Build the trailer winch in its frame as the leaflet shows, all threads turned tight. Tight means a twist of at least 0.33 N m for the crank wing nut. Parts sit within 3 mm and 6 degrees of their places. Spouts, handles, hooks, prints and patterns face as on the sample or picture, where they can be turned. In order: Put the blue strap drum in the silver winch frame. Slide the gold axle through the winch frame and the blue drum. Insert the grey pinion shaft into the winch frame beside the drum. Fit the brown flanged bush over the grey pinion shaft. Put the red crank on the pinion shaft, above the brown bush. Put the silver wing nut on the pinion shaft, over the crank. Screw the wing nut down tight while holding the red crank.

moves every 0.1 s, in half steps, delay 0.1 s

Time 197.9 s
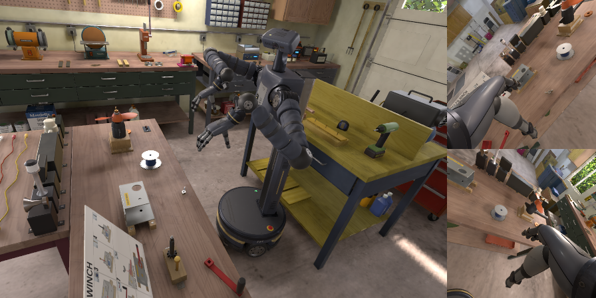C533 R493639561500600500401500485096t515488623i521606624m504606625r487607622l472604602e493584643 L508633462500600500599500515096t515512623i521394624m504394625r487393622l472396602e594632454

hold
R500494500 L500494500
R500480500e500482500 L500480500e500482500
R500468500e500466500 L500466500e501466501
R501464501e500462500 L501464501e501464501
R501472501e500472500 L501474501e501474501
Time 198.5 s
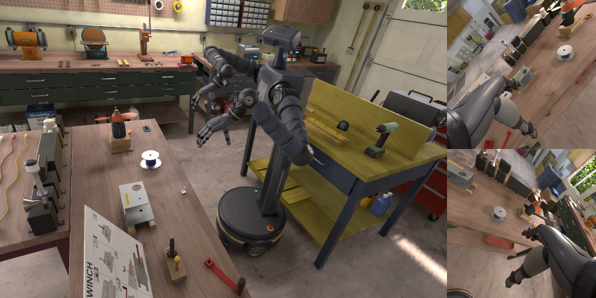C533 R493633561500600500401500485096t515488623i521606624m504606625r487607622l472604602e493578643 L508626462500600500599500515096t515512623i521394624m504394625r487393622l472396602e594626454

Re500486500 L500486500
hold
hold
hold
R501498501
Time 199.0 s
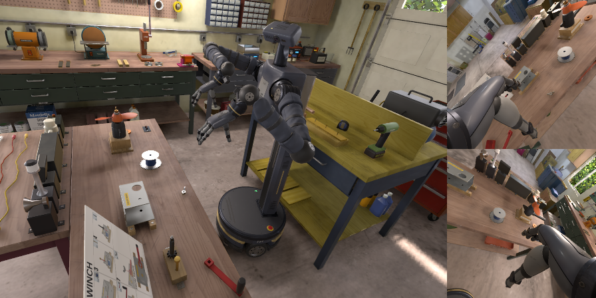C533 R492632561500600500401500485096t515488623i521606624m504606625r487607622l472604602e493577643 L508625462500600500599500515096t515512623i521394624m504394625r487393622l472396602e594624454

B500500501
B500500509
B500500525
L501500499 B500500542
L504500496 B500500555
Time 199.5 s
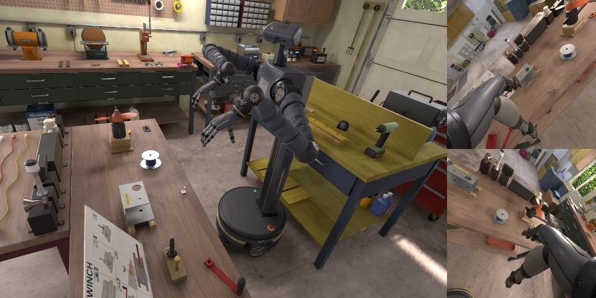C533 R494632555500600500402500478096t515488623i521606624m504606625r487607622l472604602e490577635 L516625456500600500598500522096t515512623i521394624m504394625r487393622l472396602e604624454

R503498495 B500500564
L504500499 B500500567
B500500564
R501500502 B500500557
B500500546
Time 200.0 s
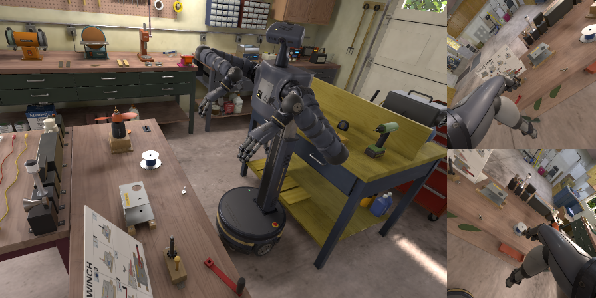C533 R507631530500600500410500456096t515488623i521606624m504606625r487607622l472604602e483577608 L551625440500600500590500544096t515512623i521394624m504394625r487393622l472396602e636625459

R499500503 B500500530
R497500504 L496500502 B500500513
R495500504 L493500503 B506500502
B516500499
R494502501 B529500499
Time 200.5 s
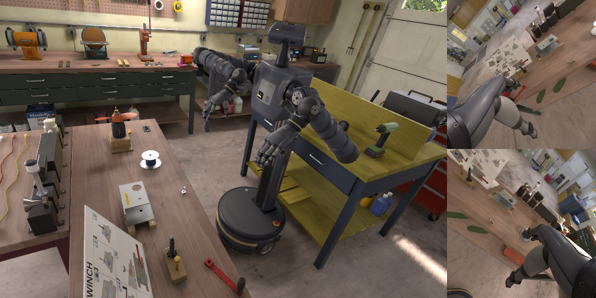C533 R508631525500600500413499451096t515488623i521606624m504606625r487607622l472604602e479577600 L558624437500600500587500549096t515512623i521394624m504394625r487393622l472396602e640624459

B540500499
B549500500
B556500500
B561500500
B564500500
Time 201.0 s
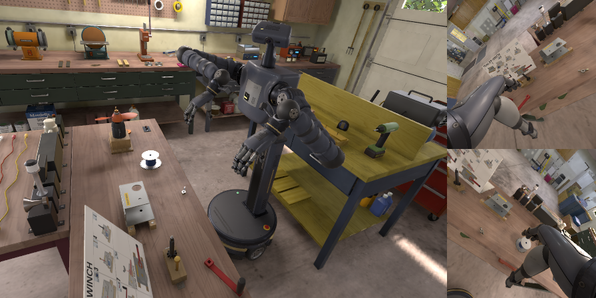C533 R483632511500600500413500451096t515488623i521606624m504606625r487607622l472604602e455577587 L533625423500600500587500549096t515512623i521394624m504394625r487393622l472396602e616624446

B563500501
B560500501
B554500500
B546500500
B536500500
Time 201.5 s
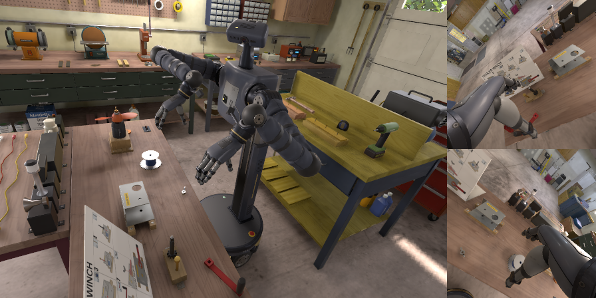C533 R456632495500600500413500451096t515488623i521606624m504606625r487607622l472604602e428577572 L505625407500600500587499549096t515512623i521394624m504394625r487393622l472396602e590624431

B525500500
L506496504 B513500500
B504500495
B500500485
B499500476
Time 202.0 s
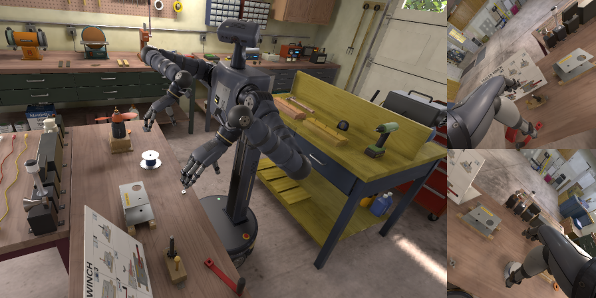C533 R449632493500600500412500452096t515488623i521606624m504606625r487607622l472604602e422577570 L497625405500600500588500548096t515512623i521394624m504394625r487393622l472396602e581624426

B499500480
hold
hold
hold
hold
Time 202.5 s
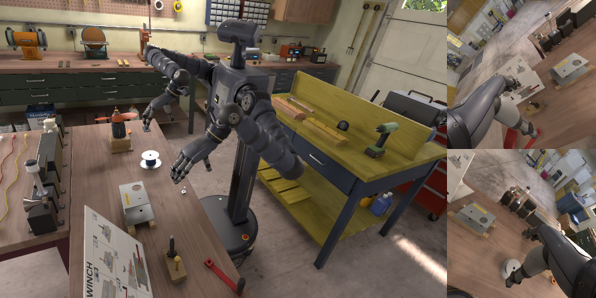C533 R447632497500600500410500456096t515488623i521606624m504606625r487607622l472604602e423577575 L492625407500600500590500544096t515512623i521394624m504394625r487393622l472396602e577624425

hold
hold
hold
hold
hold
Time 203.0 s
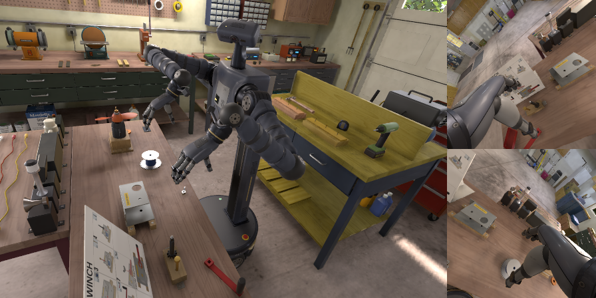C533 R447632497500600500410500455096t515488623i521606624m504606625r487607622l472604602e423577574 L492625407500600500590500544096t515512623i521394624m504394625r487393622l472396602e577624425

hold
Li501500500r500507501l500501500
Li502500500m501500500r500533498l502518507
Lm502500500r502561474l505549500
Li502500500r502555453l507562474
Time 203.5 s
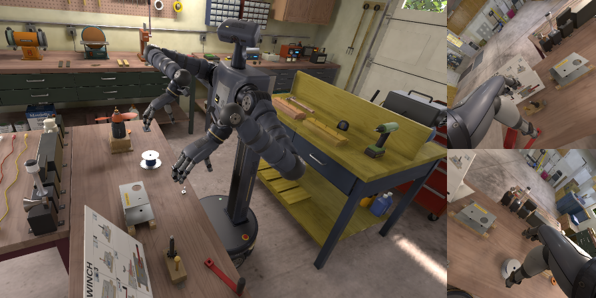C533 R447632497500600500410500455096t515488623i521606624m504606625r487607622l472604602e423577574 L492625407500600500590500544096t515512623i523395624m505394625r486430618l473417609e577624425

Lr504531452l505544455
Lr502506471l503515461
Lr500501488l501500480
Lr500500495
R497500513 L495506512r500500497l501500496
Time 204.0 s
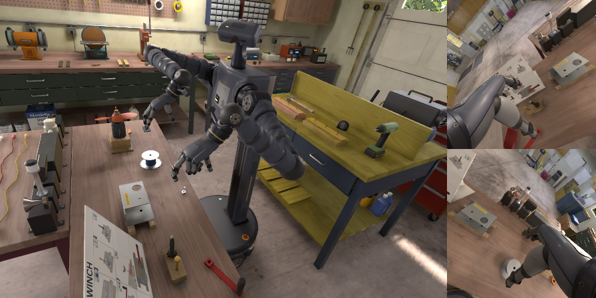C533 R447632497500600500410500455096t515488623i521606624m504606625r487607622l472604602e423577574 L492625407500600500590500544096t515512623i524395624m506394625r490460568l479461562e577624425

R488500538 L481518534500502500500l500500498
R478500567 L467530559500504500500
R470500596 L454540582500506500500
R466500614 L447546594500506500500
R463498617 L446550597500506500500e466506490
